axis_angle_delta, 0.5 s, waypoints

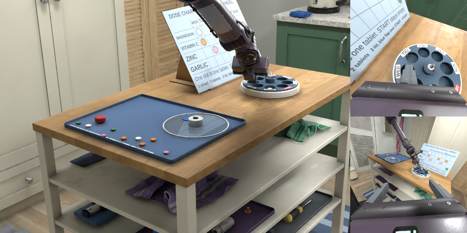R 356 -198 184, 9 97 -23, 96 -2 28, 110. L 539 263 38, 70 -16 -70, -23 -97 0, 0. Base. Camera -1182 374 564, 93 9 -36, 8 -100 -4

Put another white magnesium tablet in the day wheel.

right position: 0.1 0.0 0.0; rotation: -0.46 0.88 0.10 0.1
left position: -0.3 0.1 0.8; rotation: 0.12 0.99 0.01 1.3
base: 0.0 0.0 0.0
